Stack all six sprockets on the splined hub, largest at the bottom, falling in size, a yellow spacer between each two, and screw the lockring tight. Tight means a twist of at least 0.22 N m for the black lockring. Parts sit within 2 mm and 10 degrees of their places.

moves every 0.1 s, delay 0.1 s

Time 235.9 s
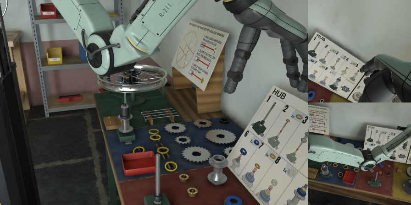C523 R553548388500600500599500516115t519487648i527625649m505626650r484626645e475541427

hold
B496500500
B486500500
B473500500
B461500500
B452500500
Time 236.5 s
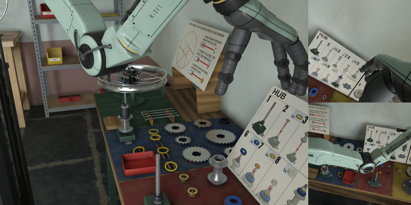C523 R546549387499600500599501516115t519487648i527625649m505626650r484626645e470541426

B448500500
B449500500
B454500500
B462500500
B473500500
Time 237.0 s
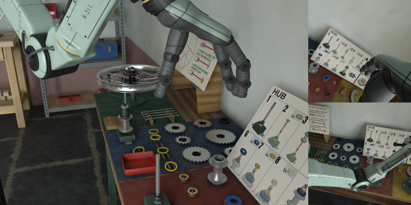C523 R518548382500600500599500516115t519487648i527625649m505626650r484626645e443541422

B487500500
hold
hold
hold
hold
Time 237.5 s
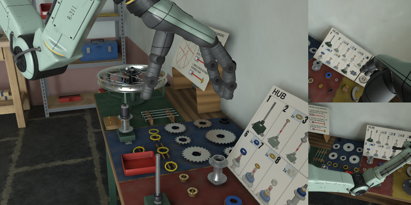C523 R514548381500600500599500516115t519487648i527625649m505626650r484626645e436541421

hold
hold
Ri501500500r500496501
Ri502500500m501500500r500473498
Ri503500500m502500500r501432476
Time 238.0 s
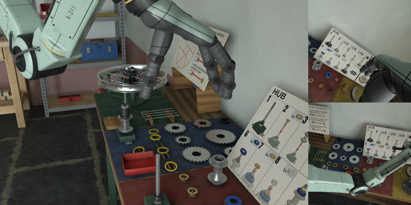C523 R513548381500600500599500516115t519487648i528625649m505626650r484623646e436541421

Rm503500500r502430446
Rr503456440
Rr502488459
Rr501501486
Rr500500495
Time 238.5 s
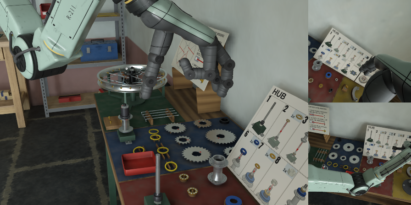C523 R513548381500600500599500516115t519487647i530625649m508626650r486548583e436541421

R501502504t500502501i500495501m500498500r500500498
R504506513t500506501i500492501m500494500
R509510524t500509501i500489500m500491500
R513515534t500511501i500490500m500489500
R516518540t500509501i500497500m500490500
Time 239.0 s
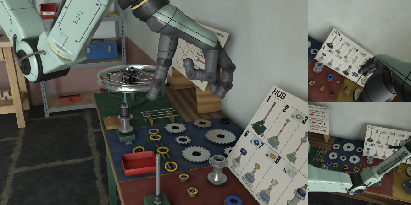C523 R516551388500600500599500516104t519493648i530614650m508618650r486549580e437544425

R517520543t500506500i500497500m500495500
R517521544t500498500i500499500m500500501
R517521545t500503500i500492500m500495500r500500498
R517521546t500497499i501499500m500498500r500500499
R517522546r500500501
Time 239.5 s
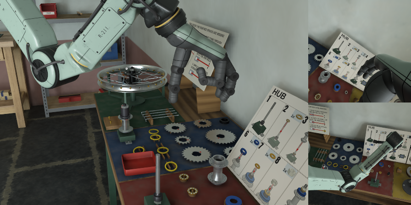C523 R526562412500600500599500516089t520501650i530607650m508610650r486549579e437553440

R517522545500500499500t500498499i500503500r500500501
R517522545t500502500
R517522545t500504500
R517522545t500512501i500494500m500494499r500500498
R517522545t500498500i500501500m500501500r500500499
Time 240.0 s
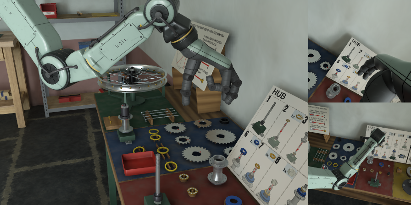C523 R535575437500600500599500516089t520502649i530609650m508610650r486549580e437559454

R517523545t500499499i500501500m500501500r500500501
R517522545r500500501
R517522544m500501500
R517523544
R517523545
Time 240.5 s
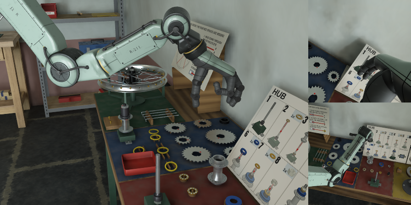C523 R545587462500600500599500516088t520503648i531609650m508610650r486549580e437561466

R517523545
R516524544
R517524543
R517524543
R517525543
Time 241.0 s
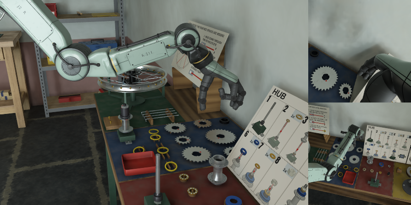C523 R554600486500600500599500516088t520503648i531609650m508610650r486549580e441560476

R516526543
R516526541500500498500
R514525536
R512523529
R508520520
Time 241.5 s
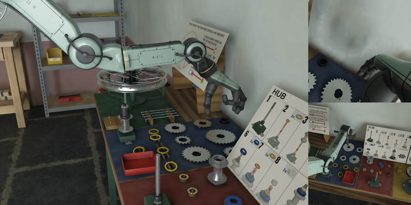C523 R563615508500600499599500516088t520503648i531609650m508610650r486549580e448554486

R505516511
R502508504
hold
hold
hold
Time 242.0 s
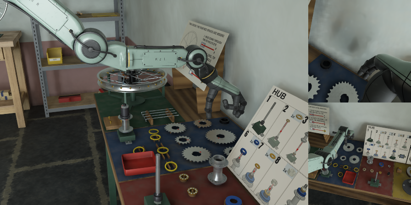C523 R565620512501600500599499516088t520503648i531609650m508610650r486549580e451551489

hold
R501504500e501503500
R500511500e501510500
R500516500e500517500
R500517500e500519500
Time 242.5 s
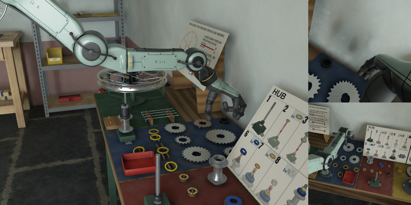C523 R565624512501600500599499516088t520503648i531609650m508610650r486549580e451553489

R500513500e500515500
R500506500
hold
hold
hold
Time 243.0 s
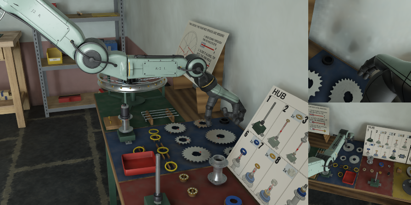C523 R565628512501600500599499516088t520503648i531609650m508610650r486549580e451558489

hold
Rt498491501i497501500m497501500
Rt498494501
Rt498491500
hold
hold
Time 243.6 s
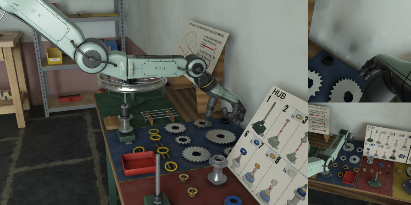C523 R565628512501600500599499516096t518495649i528610650m505611650r486549580e451558489

hold
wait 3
R500505500
R501510500
R501513500
R501513500
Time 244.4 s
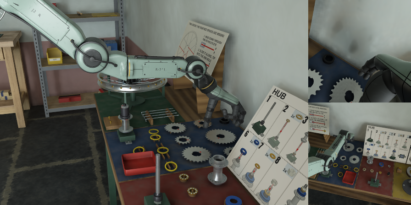C523 R565630512501600500599499516100t517491648i528610650m505611650r486549580e452558489

R501513500
R501512500500500500500
R500511500
R500511500
R500509500
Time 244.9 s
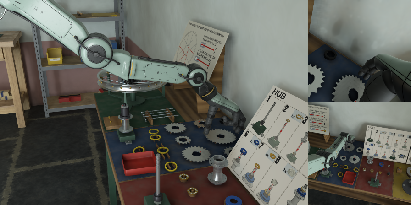C523 R565637512501600500599499516100t517491648i528610650m505611650r486549580e455554490

R500506500
R500504500
R500504500
R500504500
Rt500502501i499501500
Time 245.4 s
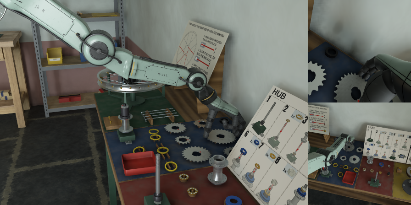C523 R566640512501600500599499516101t517491648i528610650m505611650r486549580e457552490

R499503500t500503501
Rt500504501i499501499
Rt500505501
Rt503500500i504500500m503498500
Rt503504500i504496500m503495500
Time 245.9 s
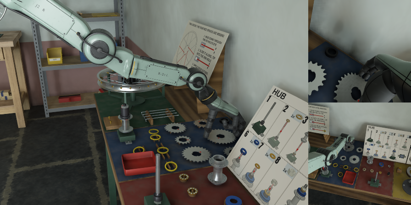C523 R566641512501600500599499516101t517491648i526611649m505611650r486549580e457551490

R500502500t502506500i503493500
Ri501498500m501495500
Rt501508501m500495500
Rt501508500m500495500
Rm500495500
Rt500507500m500499500
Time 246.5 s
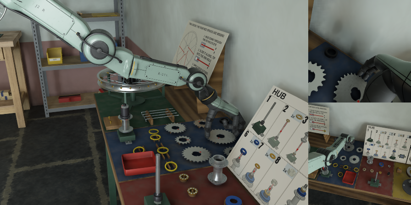C523 R566640512501600500599499516091t519497648i531609650m508607650r486549580e457552490

R498502500t500506501i500497500m500498500
Rt501512502i500494501m500495500r500500497
Rt501518502i500491501m500491500r500500496
R500501500t501518501
Rr500500497
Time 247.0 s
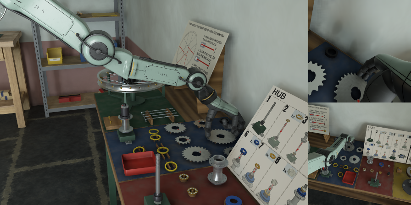C523 R565640512501600500599499516088t519500649i531604650m508608650r487549577e457552490

Rm500490499r500500497
R500501500r500500497
R499500500r500501497
Rr500501497
hold
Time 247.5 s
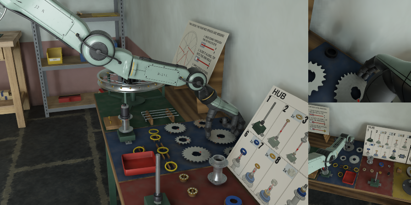C523 R565640512501600500599499516087t519500649i531605650m508609650r487549573e456553490

R500499501r500501497
hold
hold
R500498500r500501498
hold
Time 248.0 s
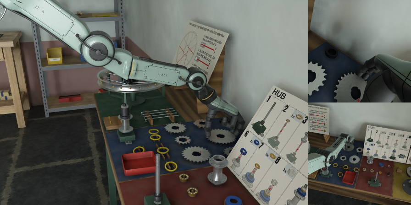C523 R565640512501600500599499516087t519500649i531605651m508609650r486550569e456553490

R500497499
R500495500
R500493500
R500490500
R500486500
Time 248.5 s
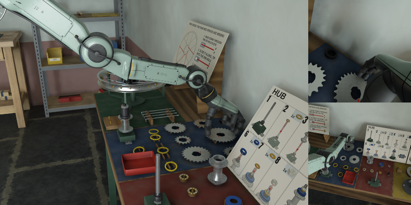C523 R565638512501600500599499516087t519500649i531605651m508609650r486551567e455554490

R500485500
R500490500
hold
hold
hold
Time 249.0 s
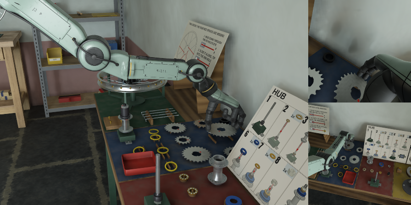C523 R565633512501600500599499516087t519500649i531605651m508609650r486551567e453556490

R496492500500501500500
R490484500500502500500
R482481500500504500500
R476481500500505501500
R471481501500506501500
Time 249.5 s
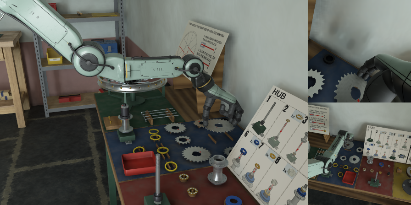C523 R561627512501600500599499513087t519500649i531605651m508609650r486551567e447562489

R468482501500507500500
R463482501500508501500
R459481501500509501500
R456481501500510501500
R454483501500510501500
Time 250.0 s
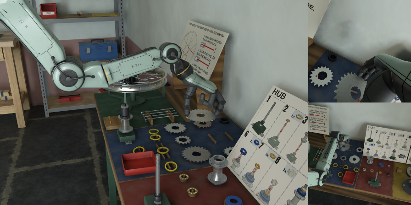C523 R543617513502600500600498499087t519500649i531605651m508609650r486551567e429574489

R454483501500510501500
R455484501500510502500
R454485501500510502500
R454486501500510501500
R453487501499510501500
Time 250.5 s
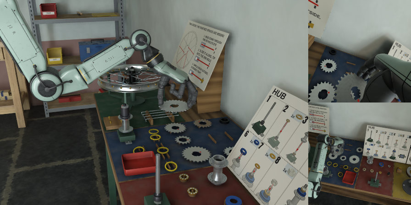C523 R518608514502600501598498479087t519500649i531605651m508609650r486551567e410582488

R452488501500510502500
R453489501500510502500
R453490501500511501500
R454493501500511501500
R457496501499509501500
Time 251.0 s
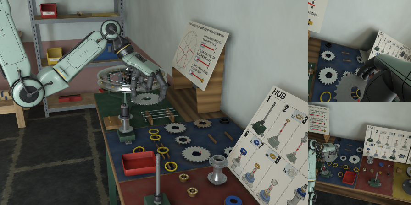C523 R492601514503600501592498461087t519500649i531605651m508609650r486551567e394586485

R463502501499508502500
R472509501500506502500
R483514501500504501500
R493515500
R499512500500500501500
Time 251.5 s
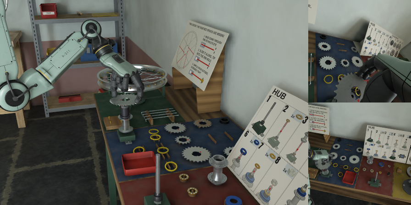C523 R474603515502600500586498449087t519500649i531605651m508609650r486551567e384587480

hold
hold
hold
R499500501
R499501502
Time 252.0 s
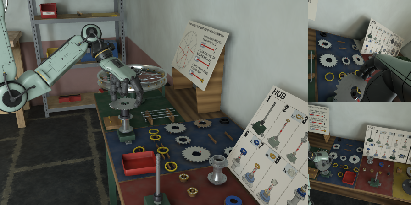C523 R474606515502600500586499449087t519500649i531605651m508609650r486551567e383587480

R499503502
R499504501
R500504500
R500504500
R500505500
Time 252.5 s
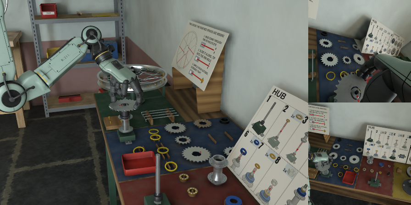C523 R474608515502600500586499449087t519500649i531605651m508609650r486551567e382587479

R500505500
R500504500
R500503500
R500502500
hold
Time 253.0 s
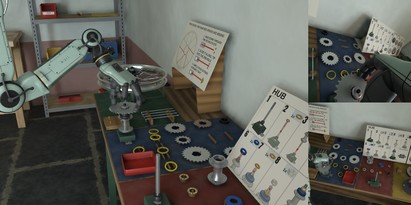C523 R474611515502600500586499449087t519500649i531605651m508609650r486551567e382587478

hold
R499504500
R499508500
R500509500
R500509500
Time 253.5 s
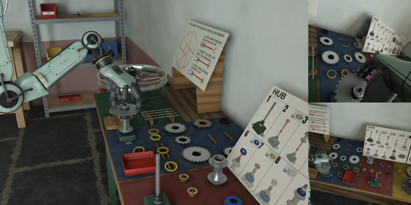C523 R473613515502600500586499449087t519501649i531605651m508609650r486551567e381587478

R500508500
R500507500
R500504500
hold
hold
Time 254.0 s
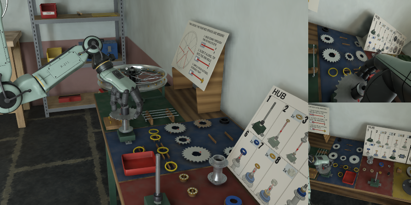C523 R474617515502600500586499449087t519501649i531605651m508609650r486551567e380587477

R500500501
Rt501511501i499499500m500495499r500499503
Rt501500501i500508500m500504500r500499506
R500499500t501492500i500515500m500510500r500499509
Rt501490500m500511500r500500508
Rt500492499r500499506
